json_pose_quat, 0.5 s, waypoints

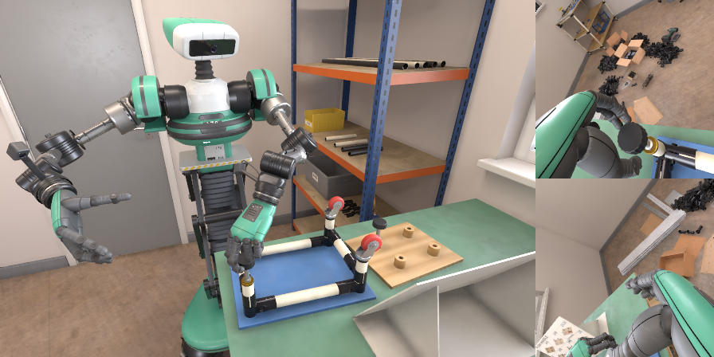R 595 -239 1193, 26 96 -13, 84 -29 -46, 96, tips 15 -12 123, 21 106 124, 4 106 125, -13 107 122, -28 104 102. L 604 4 1050, 0 0 -100, -60 80 0, 46, tips 14 -17 124, 24 -77 125, 6 -77 125, -10 -40 66, -21 -39 59. Base. Camera 1095 -72 1477, -87 23 -42, 28 96 -4
{"right": {"position": [0.595, -0.239, 1.193], "rotation": [0.514, -0.688, -0.299, -0.415], "gripper": 0.096, "thumb": [0.015, -0.012, 0.123], "index": [0.021, 0.106, 0.124], "middle": [0.004, 0.106, 0.125], "ring": [-0.013, 0.107, 0.122], "little": [-0.028, 0.104, 0.102]}, "left": {"position": [0.604, 0.004, 1.050], "rotation": [0.001, 0.314, -0.950, 0.002], "gripper": 0.046, "thumb": [0.014, -0.017, 0.124], "index": [0.024, -0.077, 0.125], "middle": [0.006, -0.077, 0.125], "ring": [-0.010, -0.040, 0.066], "little": [-0.021, -0.039, 0.059]}, "base": [0.000, 0.000, 0.000]}

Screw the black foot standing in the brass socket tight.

{"right": {"position": [0.593, -0.239, 1.195]}, "left": {"position": [0.603, 0.003, 1.049], "rotation": [-0.002, 0.728, -0.685, 0.003], "thumb": [0.015, -0.016, 0.125], "index": [0.024, -0.078, 0.125], "middle": [0.007, -0.077, 0.125], "ring": [-0.010, -0.040, 0.065]}, "base": [0.000, 0.000, -0.001]}
